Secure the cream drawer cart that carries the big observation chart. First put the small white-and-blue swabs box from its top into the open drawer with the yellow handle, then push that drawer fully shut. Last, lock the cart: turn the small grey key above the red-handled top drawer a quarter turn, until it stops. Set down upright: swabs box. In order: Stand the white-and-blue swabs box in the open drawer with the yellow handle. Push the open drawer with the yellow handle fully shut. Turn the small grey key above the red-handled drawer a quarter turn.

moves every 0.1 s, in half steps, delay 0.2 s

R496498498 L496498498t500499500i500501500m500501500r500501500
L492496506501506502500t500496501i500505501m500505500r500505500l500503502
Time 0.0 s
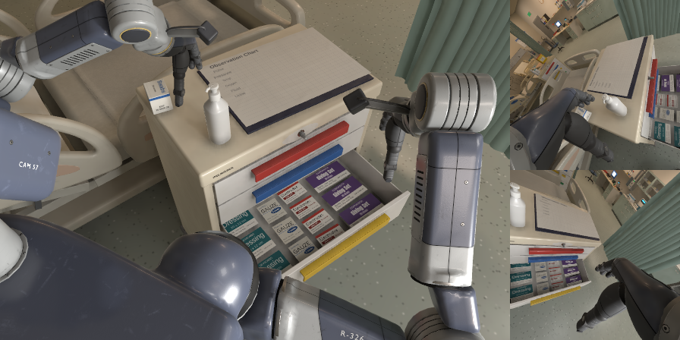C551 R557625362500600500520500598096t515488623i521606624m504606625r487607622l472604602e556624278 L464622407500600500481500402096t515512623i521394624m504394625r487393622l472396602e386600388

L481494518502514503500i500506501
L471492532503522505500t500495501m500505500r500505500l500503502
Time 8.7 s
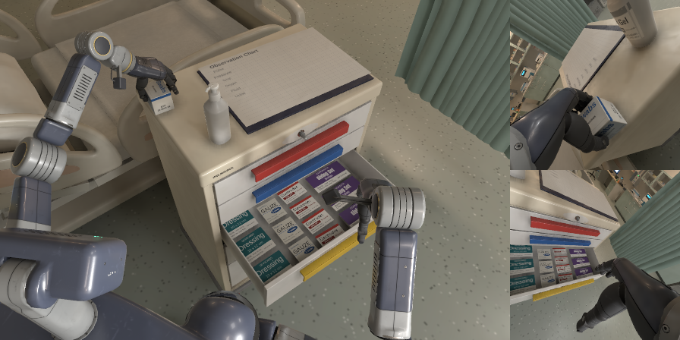C551 R557679362500600500520500598096t515488623i521606624m504606625r487607622l472604602e555678278 L427680466494598517407501462064t516489625i521402626m504420626r488414622l472413609e372666392

L500454461t499492499
L499452460
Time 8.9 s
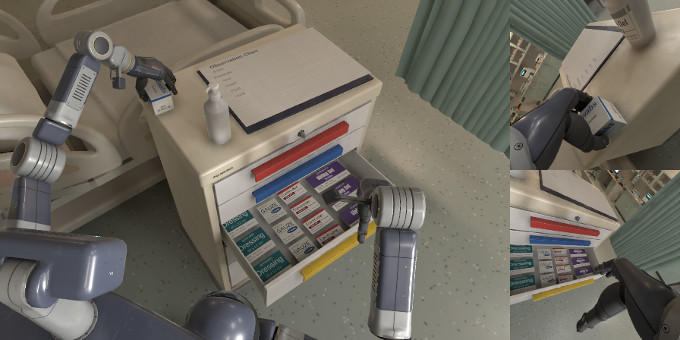C551 R557679362500600500520500598096t515488623i521606624m504606625r487607622l472604602e555678278 L427677464494598517407501462062t516490625i521404627m504421625r488416622l472413609e371665391

L501458466e489476491
L501468473e493480493
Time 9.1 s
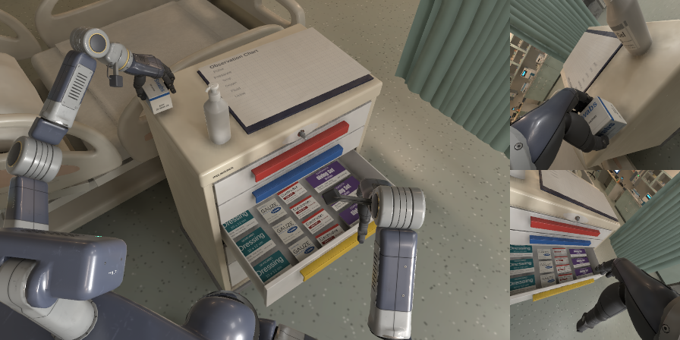C551 R557679362500600500520500598096t515488623i521606624m504606625r487607622l472604602e555678277 L427672460494598517407501462062t516490625i521405627m504421625r488417622l472413609e369663391

R497498499 L498480482
L497490492
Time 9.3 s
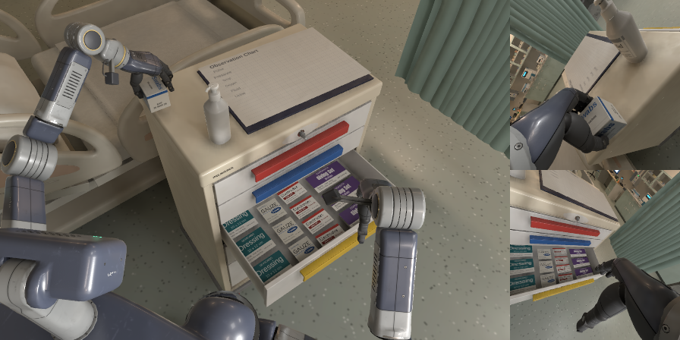C551 R557679362500600500520500598096t515488623i521606624m504606625r487607622l472604602e555678278 L428668457494598517407501462062t516490624i521405627m504421625r488417622l472413609e368660390

hold
hold
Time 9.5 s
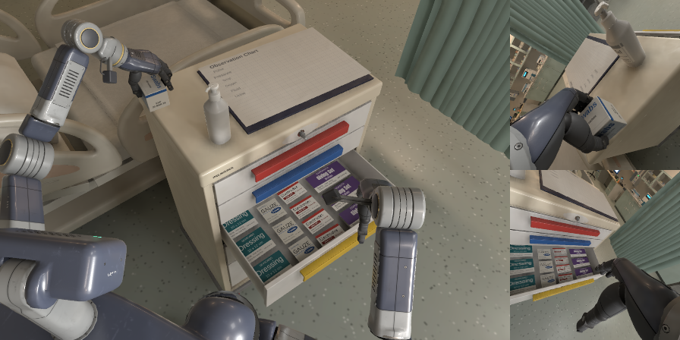C551 R557679362500600500520500598096t515488623i521606624m504606625r487607622l472604602e556678278 L428666455494598517408501462062t516490624i521405627m504421625r488417622l472413609e368660390

hold
hold
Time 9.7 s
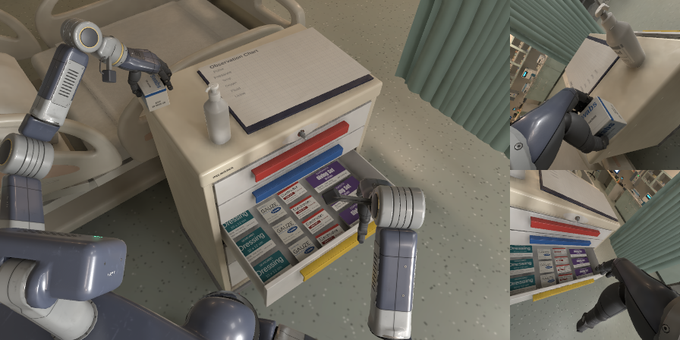C551 R557679362500600500520500598096t515488623i521606624m504606625r487607622l472604602e556678278 L428666455494598517407501462062t516490624i521405627m504421625r488417622l472413609e368660390

hold
L495498496t498491500r500501500
L494498495
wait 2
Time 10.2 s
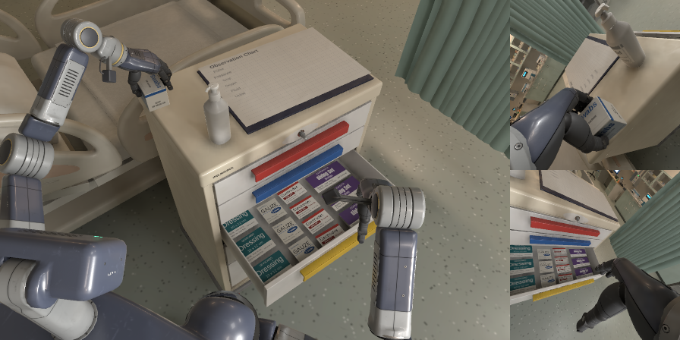C551 R557679362500600500520500598096t515488623i521606624m504606625r487607622l472604602e556678278 L427666455494598517407501462062t515490624i521405627m504421625r488417622l472413609e368660390

hold
L509490477502498499500
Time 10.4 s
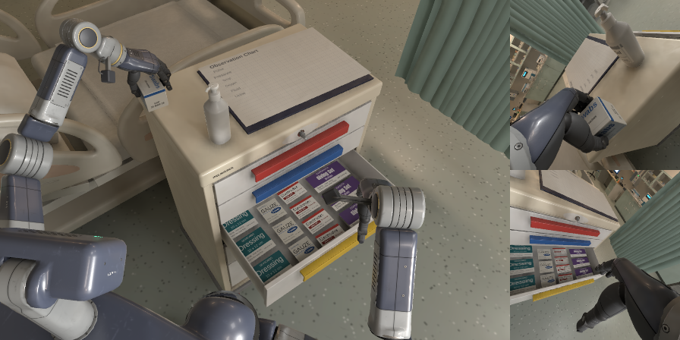C551 R557679362500600500520500598096t515488623i521606624m504606625r487607622l472604602e556678278 L427666455494598517408501462062t515490625i521405627m504421625r488417622l472413609e367660390

L521480452502496496500
L529470429503494493500
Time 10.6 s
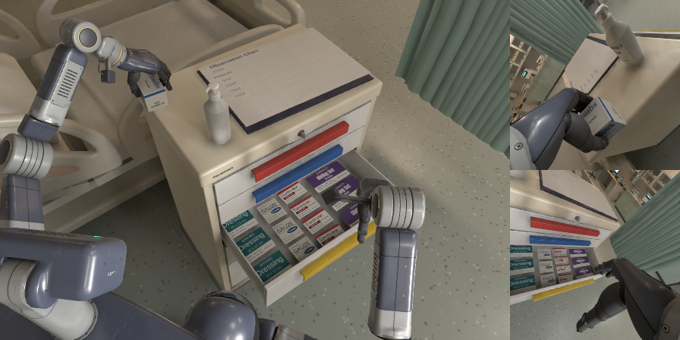C551 R557679362500600500520500598096t515488623i521606624m504606625r487607622l472604602e556678278 L428665453494598517408501461062t515490625i521405627m504421625r488417622l472413609e367660389

L536466418503494491500
L541466411503494491500
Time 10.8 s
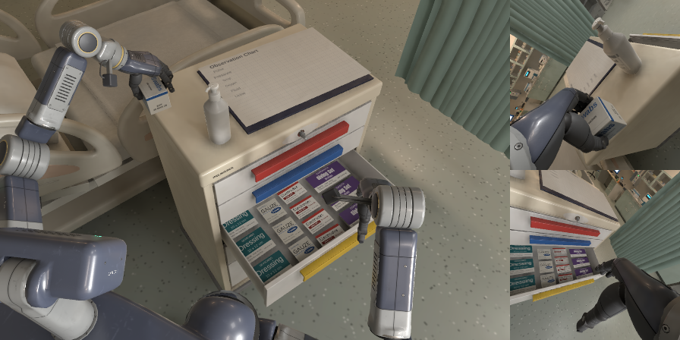C551 R557679362500600500520500598096t515488623i521606624m504606625r487607622l472604602e555678278 L432662446496598518409504459062t515490625i521405627m504421625r488417622l472413609e364661389

L545470409502494492500e494486495
L549478409500496493500e502484496
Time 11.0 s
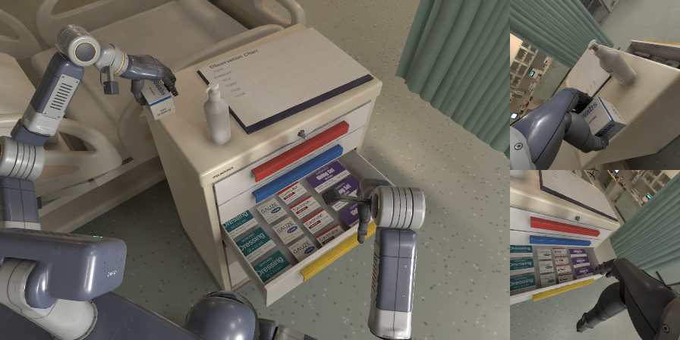C551 R556679362500600500520500598096t515488623i521606624m504606625r487607622l472604602e556678278 L437659436499598520410508457062t515490625i521405627m504421625r488417622l472413609e363661389

L552488409498496494500e511484498
L556500411
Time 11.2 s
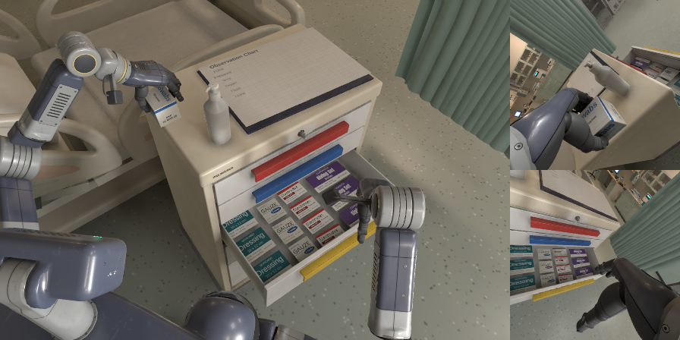C551 R557679362500600500520500598096t515488623i521606624m504606625r487607622l472604602e556678278 L442656426501598520411510456062t515490625i521405627m504421625r488417622l472413609e362659388

L560510414
L562522417496500501500
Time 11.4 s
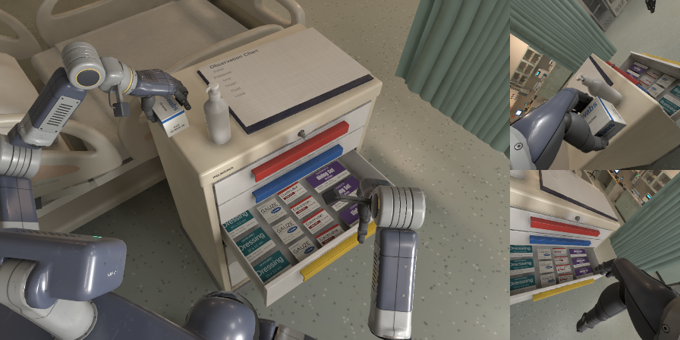C551 R557679362500600500520500598096t515488623i521606624m504606625r487607622l472604602e556678278 L449656416502598520412511455062t515490625i521405627m504421625r488417622l472413609e364657388

L561532422494502502500
L563542429495504503500e545500506
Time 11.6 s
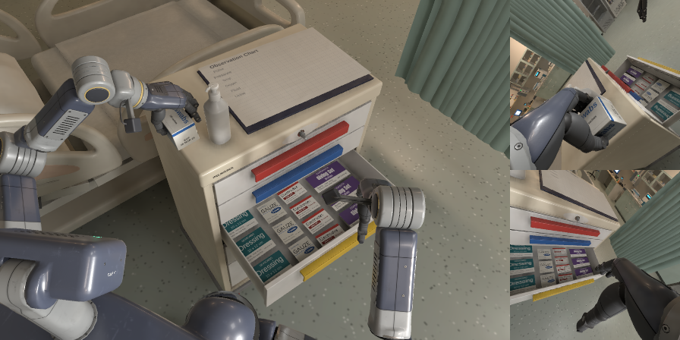C551 R557679362500600500520500598096t515488623i521606624m504606625r487607622l472604602e556678278 L456659407502598519412510455062t515490625i521405627m504421625r488417622l472413609e369656389

L563550436495502503500e548500504
L563556440495500503500e553504503
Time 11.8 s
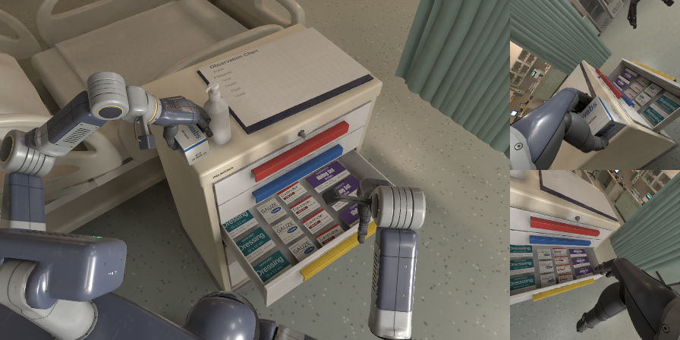C551 R557679362500600500520500598096t515488623i521606624m504606625r487607622l472604602e556678278 L463663399501599517411508456062t515490625i521405627m504421625r488417622l472413609e374656389

L562562446495498503500
L560570452495492503500
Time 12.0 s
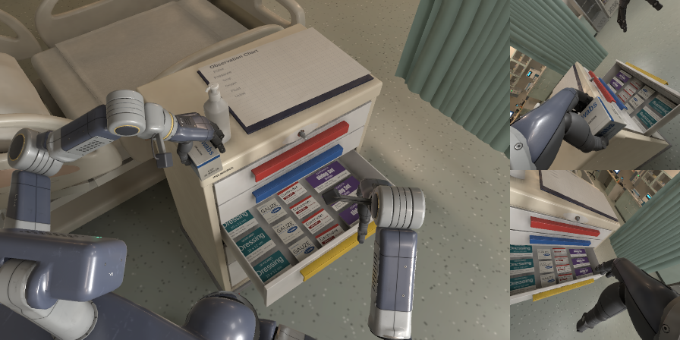C551 R557679362500600500520500598096t515488623i521606624m504606625r487607622l472604602e556678278 L471670393499599515411506455062t515490625i521405627m504421625r488417622l472413609e380656389

L556576462497488502500
L555582470498484501500e557518498
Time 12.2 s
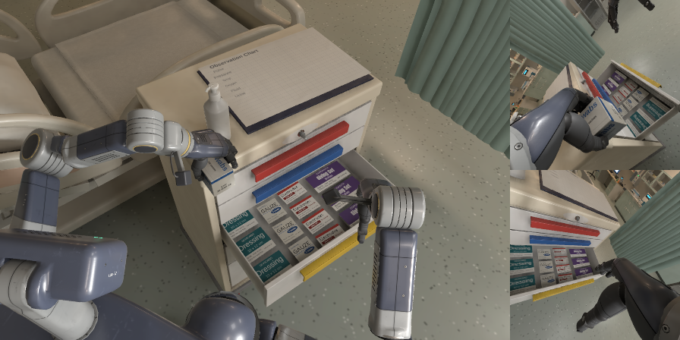C551 R557679362500600500520500598096t515488623i521606624m504606625r487607622l472604602e556678278 L479680386496599513413503452062t515490625i521405627m504421625r488417622l472413609e386658390

L550586478498480501500e557518495
L547590487500474500500e559524494
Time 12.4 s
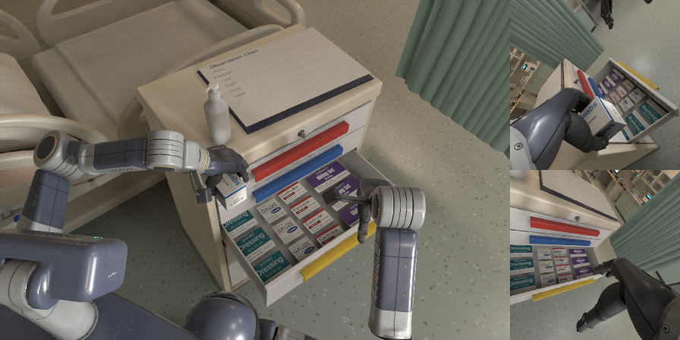C551 R557679362500600500520500598096t515488623i521606624m504606625r487607622l472604602e556678278 L484687384495599512415502447062t515490625i521405627m504421625r488417622l472413609e393660389

L544594494500470500500e559530491
L542594498502470499500e560536488
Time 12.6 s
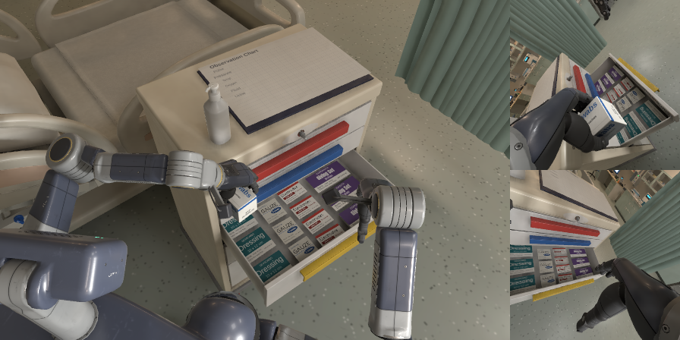C551 R557679362500600500520500598096t515488623i521606624m504606625r487607622l472604602e556678278 L490697383493599511420502439062t515490625i521405627m504421625r488417622l472413609e399662389

L540594502502468499500e562540485
L538596503502468499500e560540481
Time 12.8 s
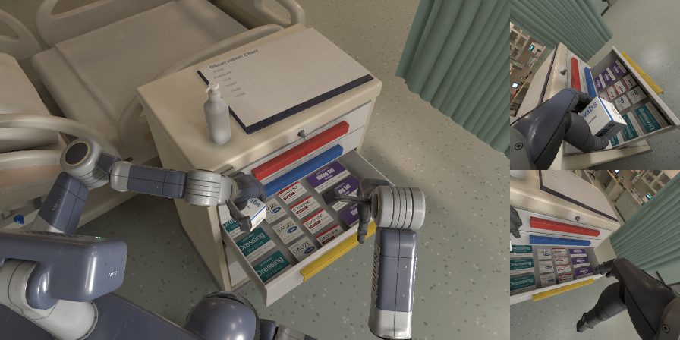C551 R557679362500600500520500598096t515488623i521606624m504606625r487607622l472604602e556678278 L495708383492599511428502431062t515490625i521405627m504421625r488417622l472413609e406666387

L537596504502468499500
L534596501502472499500
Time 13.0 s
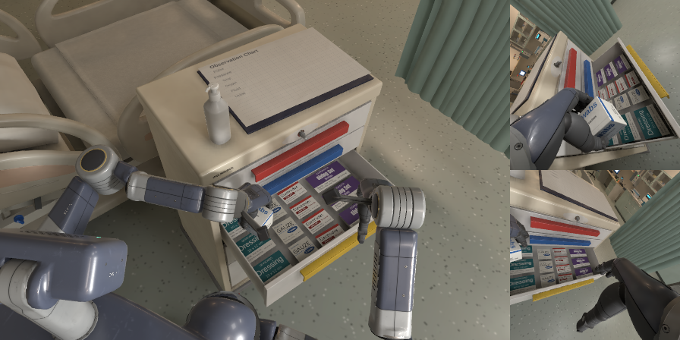C551 R557679362500600500520500598096t515488623i521606624m504606625r487607622l472604602e556678278 L499719383491599510437502422062t515490625i521405627m504421625r488417622l472413609e413671385

L529596497502476499500
L523590494502482499500e544546472
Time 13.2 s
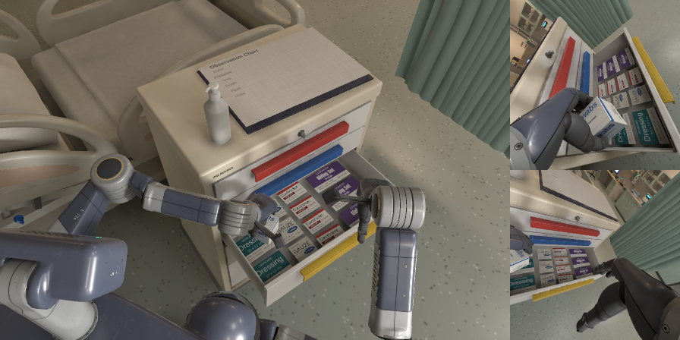C551 R557679362500600500520500598096t515488623i521606624m504606625r487607622l472604602e556678278 L503730383490599509447502415062t515490625i521405627m504421625r488417622l472413609e419677382

L518584490502488499500e535540474
L513580487500492500500e523542477
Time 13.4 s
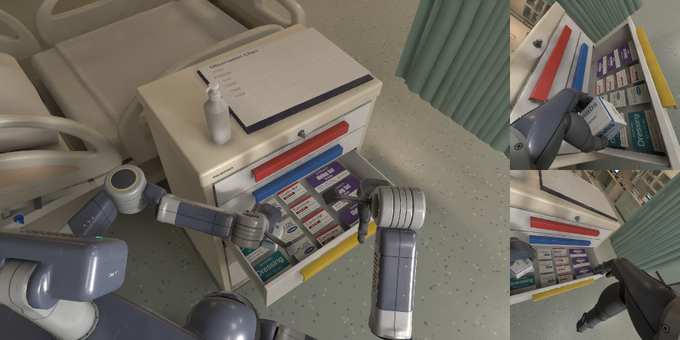C551 R557679362500600500520500598096t515488623i521606624m504606625r487607622l472604602e556678278 L506741383489599509453503412062t515490625i521405627m504421625r488417622l472413609e424682379

L507582486499496498500e520544479
L503584483e520544479
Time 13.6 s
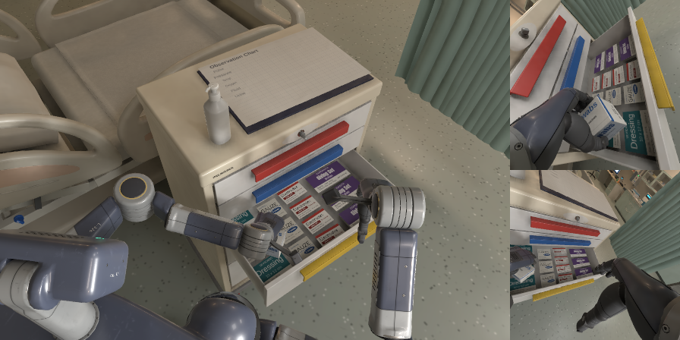C551 R557679362500600500520500598096t515488623i521606624m504606625r487607622l472604602e556678278 L508750382489599508456502410062t515490625i521405627m504421625r488417622l472413609e427687377

L505580482502500499500e514544478
L503572483e516540477
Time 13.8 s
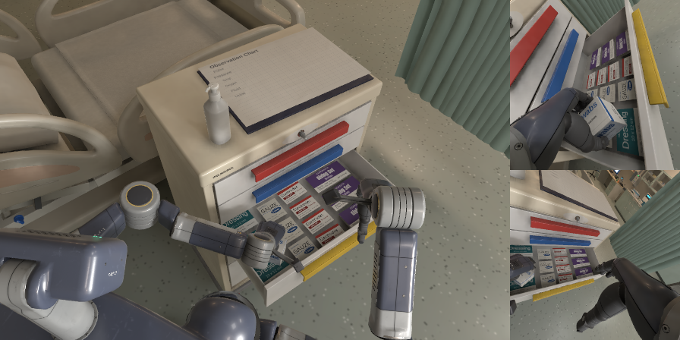C551 R557679362500600500520500598096t515488623i521606624m504606625r487607622l472604602e556678278 L509760380489599508457502410062t515490625i521405627m504421625r488417622l472413609e429691375

L503564486e514530478
L499546491e510524483
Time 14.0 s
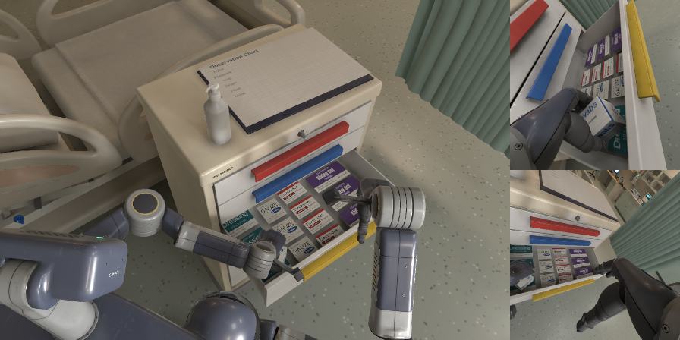C551 R557679362500600500520500598096t515488623i521606624m504606625r487607622l472604602e556678278 L509768378489599508457503410062t515490625i521405627m504421625r488417622l472413609e430696372

L498532497
L499528498
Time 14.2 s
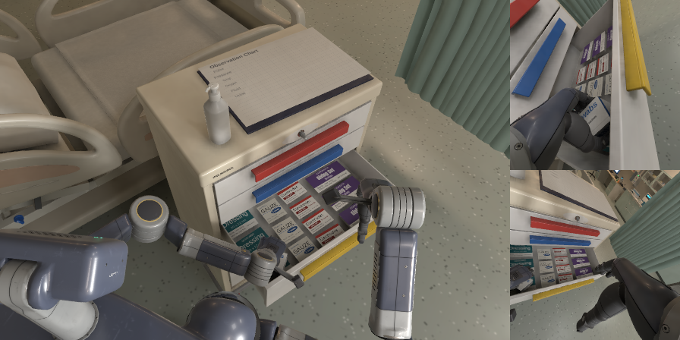C551 R557679362500600500520500598096t515488623i521606624m504606625r487607622l472604602e556678278 L510774377489599509457503410062t515490625i521405627m504421625r488417622l472413609e431699370

L499524498
L498514497
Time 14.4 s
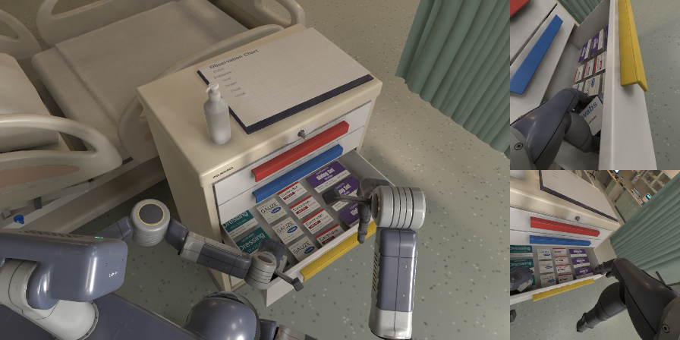C551 R557679362500600500520500598096t515488623i521606624m504606625r487607622l472604602e556678278 L510778377489599509457503410062t515490625i521405627m504421625r488417622l472413609e432701369

L497502499t499493499m501507499
Lt500498500m500502500
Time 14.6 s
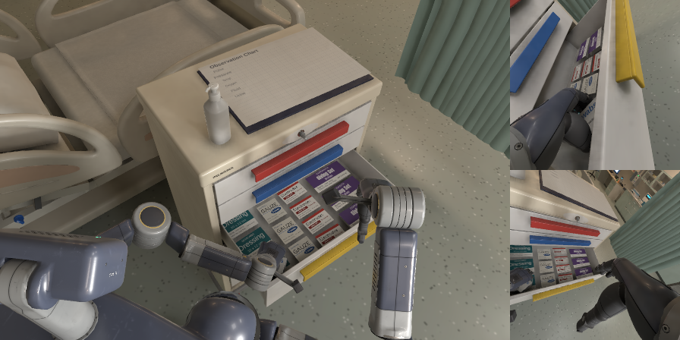C551 R557679362500600500520500598096t515488623i521606624m504606625r487607622l472604602e556678278 L510779377489599509457503410062t515490625i521405627m504421625r488417622l472413609e432702369

Lt500501500i500499500m500499500r500499500l500499500
Lt500502501i500498500m500498500r500497500
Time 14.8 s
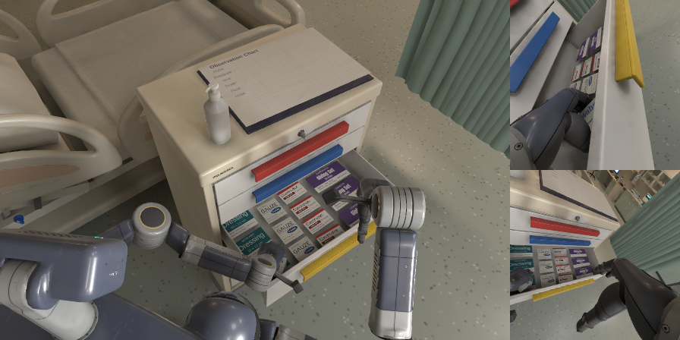C551 R557679362500600500520500598096t515488623i521606624m504606625r487607622l472604602e556678278 L510779377489599508457503410063t515491624i521405627m504420626r488417622l472413609e432702369

Lt500503500i500497499m500497499r500496500l500498500
Lt500504500i500497499m500496500r500495500l500496499
Lt500509500i500494499m500485500r500488500l500492497
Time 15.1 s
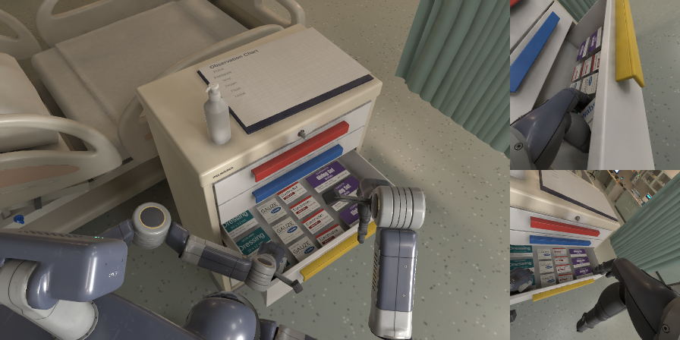C551 R557679362500600500520500598096t515488623i521606624m504606625r487607622l472604602e556678278 L510779377489599508457503410066t515492625i521404627m504419626r488416622l472412609e432702369

L499498498t500509500i500491498m500486500l500493497
hold
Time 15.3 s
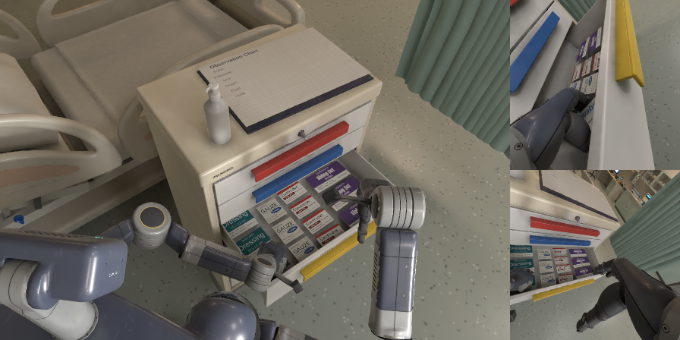C551 R557679362500600500520500598096t515488623i521606624m504606625r487607622l472604602e556678278 L510780377489599508457503410069t515495625i520405627m504416625r488413622l472409609e432702369

Li500498499
Li500502501
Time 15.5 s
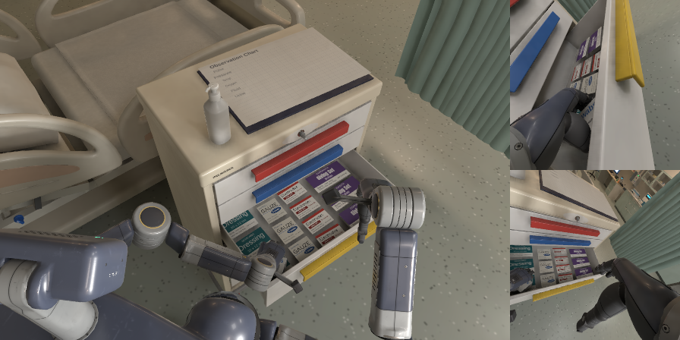C551 R557679362500600500520500598096t515488623i521606624m504606625r487607622l472604602e556678278 L510780377489599509457503410085t514501625i521398625m504405626r488404622l472405607e432702369

Li501501500l500497499
Li501502499
